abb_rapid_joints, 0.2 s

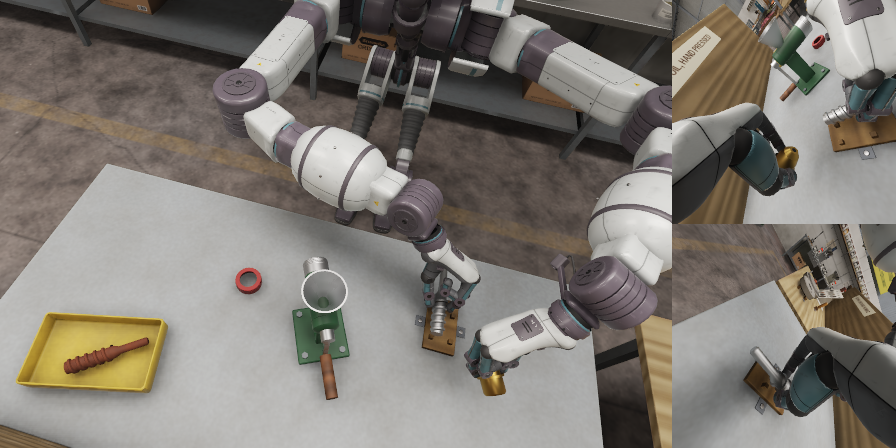R joints 123 13 -86 86 79 -50 -27, 805 250 871, 43 3 -90, -7 100 0, 10, tips 21 38 153, 23 83 155, 9 54 80. L joints 140 51 -105 75 116 -51 -53, 931 347 927, 26 13 -96, -45 89 0, 16, tips 24 -33 153, 24 -83 155, 9 -56 78. Torso joints 278. Base. Camera 1186 70 1659, -53 -10 -84, -29 96 7
T_ROB_R: MoveAbsJ [123.0,12.6,-86.0,85.8,78.8,-50.0,-27.0], vmax, fine, tool0;
T_ROB_R: g_MoveTo 10.1;
T_ROB_R: Set_thumb [21.4,38.1,153.0];
T_ROB_R: Set_index [22.7,83.0,155.0];
T_ROB_R: Set_middle [9.1,54.3,79.7];
T_ROB_L: MoveAbsJ [139.9,51.5,-104.6,74.9,115.6,-51.3,-52.6], vmax, fine, tool0;
T_ROB_L: g_MoveTo 16.2;
T_ROB_L: Set_thumb [23.7,-33.0,153.1];
T_ROB_L: Set_index [23.6,-83.0,154.5];
T_ROB_L: Set_middle [8.6,-56.2,78.2];
Set_torso [278.0];
Set_base [0.0,0.0,0.0];

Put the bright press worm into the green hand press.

T_ROB_R: MoveAbsJ [123.9,17.8,-84.7,91.3,82.1,-51.4,-29.9], vmax, fine, tool0;
T_ROB_R: g_MoveTo 0.0;
T_ROB_R: Set_thumb [23.9,62.5,145.1];
T_ROB_R: Set_index [27.3,57.7,146.2];
T_ROB_R: Set_middle [9.1,55.2,78.7];
T_ROB_L: MoveAbsJ [140.1,51.6,-104.7,75.2,115.4,-51.3,-52.3], vmax, fine, tool0;
T_ROB_L: g_MoveTo 0.9;
T_ROB_L: Set_thumb [24.7,-58.9,145.1];
T_ROB_L: Set_index [26.4,-59.3,147.1];
T_ROB_L: Set_middle [8.6,-56.2,78.1];
Set_base [0.0,-0.1,0.0];
